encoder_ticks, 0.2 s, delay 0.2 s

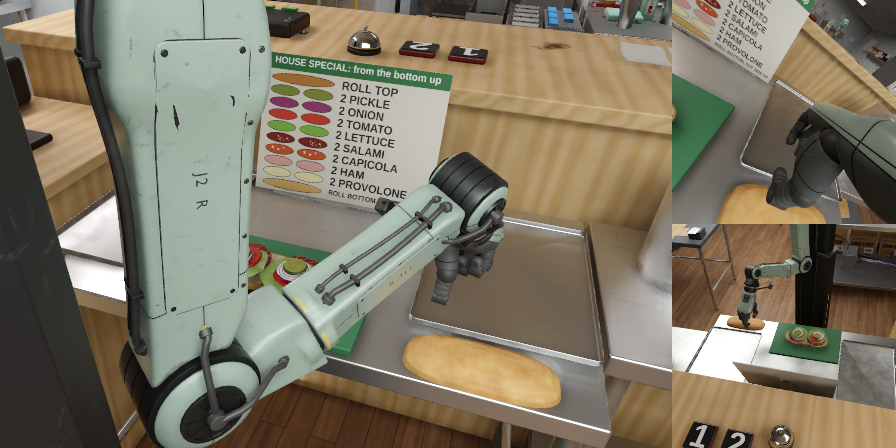R joints 10 -13 124 17 -78 -26, 466 10 94, 0 1 -100, 95 30 0, 27, tips 22 25 129, 22 89 130, 8 53 90, -13 48 79. Torso joints 787. Base. Camera -118 -299 609, 61 58 -54, 70 -71 4
2159,1903,3457,2239,1163,1757,27,22,25,129,22,89,130,8,53,90,-13,48,79,787,0,0,2048

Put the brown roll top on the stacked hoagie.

2360,1919,3426,2378,1070,1487,27,22,25,129,22,89,130,8,52,89,-13,48,80,787,0,0,2048
